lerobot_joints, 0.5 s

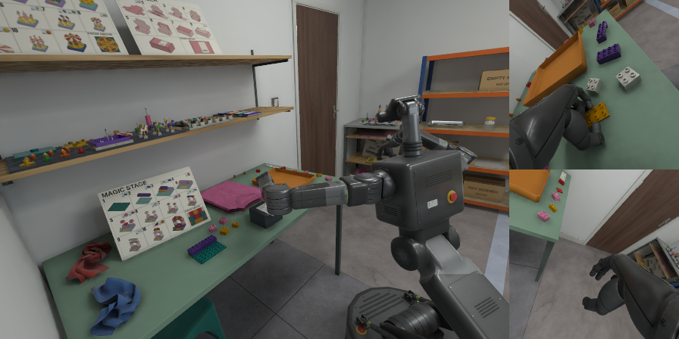R joints 66 69 -28 130 68 -96 47, 450 -301 133, 0 0 -100, 100 0 0, 44, tips 15 17 125, 24 76 125, 6 76 125, -10 40 66, -21 39 60. L joints 101 76 -97 93 115 -53 -45, 515 374 -4, 0 0 -100, -61 79 0, 16, tips 17 -25 107, 17 -67 107, 6 -44 64, -10 -42 57, -22 -41 51. Torso joints 151. Base. Camera -554 879 648, 88 -32 -34, -37 -92 -9
{"right_j1.pos": 66.4, "right_j2.pos": 68.5, "right_j3.pos": -27.6, "right_j4.pos": 130.3, "right_j5.pos": 68.3, "right_j6.pos": -96.4, "right_j7.pos": 47.4, "right_grip.pos": 46, "right_thumb_x.pos": 15.1, "right_thumb_y.pos": 17.1, "right_thumb_z.pos": 124.5, "right_index_x.pos": 23.7, "right_index_y.pos": 76.2, "right_index_z.pos": 125.3, "right_middle_x.pos": 5.8, "right_middle_y.pos": 76.1, "right_middle_z.pos": 125.1, "right_ring_x.pos": -9.9, "right_ring_y.pos": 40.0, "right_ring_z.pos": 66.0, "right_little_x.pos": -21.5, "right_little_y.pos": 38.6, "right_little_z.pos": 59.6, "left_j1.pos": 101.5, "left_j2.pos": 75.8, "left_j3.pos": -97.1, "left_j4.pos": 93.1, "left_j5.pos": 115.0, "left_j6.pos": -53.1, "left_j7.pos": -45.1, "left_grip.pos": 16, "left_thumb_x.pos": 16.8, "left_thumb_y.pos": -24.9, "left_thumb_z.pos": 106.5, "left_index_x.pos": 17.3, "left_index_y.pos": -67.3, "left_index_z.pos": 107.4, "left_middle_x.pos": 6.0, "left_middle_y.pos": -44.1, "left_middle_z.pos": 63.6, "left_ring_x.pos": -9.8, "left_ring_y.pos": -41.6, "left_ring_z.pos": 56.9, "left_little_x.pos": -21.8, "left_little_y.pos": -40.9, "left_little_z.pos": 51.5, "t1.pos": 150.8, "forward.pos": 0.0, "left.pos": 0.0, "turn_left.pos": 0.0}

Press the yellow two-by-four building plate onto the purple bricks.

{"right_j1.pos": 66.4, "right_j2.pos": 68.6, "right_j3.pos": -27.5, "right_j4.pos": 130.4, "right_j5.pos": 68.3, "right_j6.pos": -96.4, "right_j7.pos": 47.4, "right_grip.pos": 46, "right_thumb_x.pos": 15.0, "right_thumb_y.pos": 17.3, "right_thumb_z.pos": 124.5, "right_index_x.pos": 23.2, "right_index_y.pos": 75.9, "right_index_z.pos": 125.3, "right_middle_x.pos": 5.8, "right_middle_y.pos": 75.8, "right_middle_z.pos": 125.1, "right_ring_x.pos": -10.0, "right_ring_y.pos": 40.0, "right_ring_z.pos": 66.0, "right_little_x.pos": -21.0, "right_little_y.pos": 39.1, "right_little_z.pos": 59.3, "left_j1.pos": 106.7, "left_j2.pos": 78.8, "left_j3.pos": -93.6, "left_j4.pos": 96.5, "left_j5.pos": 110.9, "left_j6.pos": -58.7, "left_j7.pos": -34.5, "left_grip.pos": 1, "left_thumb_x.pos": 16.8, "left_thumb_y.pos": -29.1, "left_thumb_z.pos": 104.9, "left_index_x.pos": 18.3, "left_index_y.pos": -61.1, "left_index_z.pos": 105.1, "left_middle_x.pos": 6.0, "left_middle_y.pos": -44.5, "left_middle_z.pos": 63.3, "left_ring_x.pos": -10.7, "left_ring_y.pos": -42.7, "left_ring_z.pos": 55.7, "left_little_x.pos": -21.2, "left_little_y.pos": -40.4, "left_little_z.pos": 51.8, "t1.pos": 150.8, "forward.pos": 0.0, "left.pos": -0.2, "turn_left.pos": 0.0}
